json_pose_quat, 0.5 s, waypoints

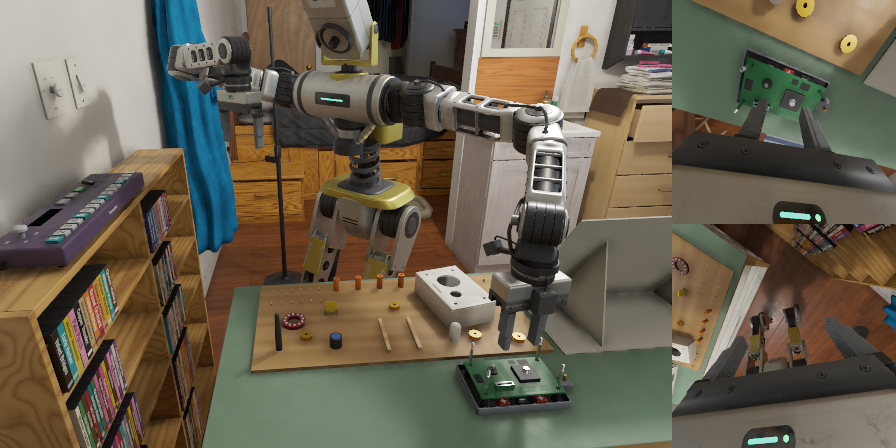R 320 -118 327, 0 0 -100, 0 -100 0, 110. L 365 612 101, 1 0 -100, -79 61 -1, 45. Base. Camera 1013 748 569, -71 -58 -40, -63 78 0
{"right": {"position": [0.320, -0.118, 0.327], "rotation": [0.000, -1.000, 0.000, 0.000], "gripper": 0.110}, "left": {"position": [0.365, 0.612, 0.101], "rotation": [0.005, -0.440, 0.898, -0.001], "gripper": 0.045}, "base": [0.000, 0.000, 0.000]}

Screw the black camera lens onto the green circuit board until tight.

{"left": {"position": [0.409, 0.495, 0.098], "rotation": [0.000, -0.759, 0.652, -0.001]}}
